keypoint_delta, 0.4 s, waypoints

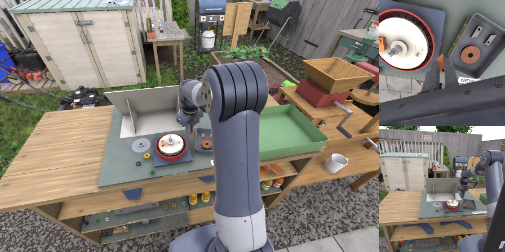R 4 555 537, 0 100 0, 79 -1 61, 12. Base. Camera 690, 0 70 72, 100 0 0

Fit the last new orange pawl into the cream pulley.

R449514489504500515492500486 B500500500
